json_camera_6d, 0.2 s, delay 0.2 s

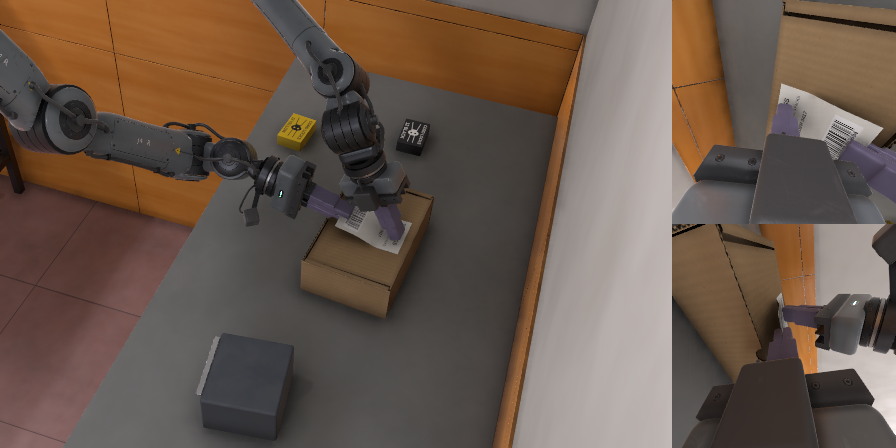R 15 -21 1393, 90 43 -8, 23 -61 -76, 0. L 98 9 1377, 38 75 54, -84 4 53, 0. Camera 1092, 6 -68 -73
{"right": {"position": [0.015, -0.021, 1.393], "rotation": [0.373, -0.662, 0.650, 0.226, -0.615, -0.756], "gripper": 0.000}, "left": {"position": [0.098, 0.009, 1.377], "rotation": [-0.376, 0.662, -0.648, -0.845, 0.043, 0.533], "gripper": 0.000}}

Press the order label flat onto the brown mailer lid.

{"right": {"position": [0.013, -0.021, 1.394], "rotation": [0.373, -0.664, 0.648, 0.225, -0.613, -0.758], "gripper": 0.016}, "left": {"position": [0.097, 0.013, 1.382], "rotation": [-0.376, 0.663, -0.647, -0.846, 0.040, 0.532], "gripper": 0.000}}
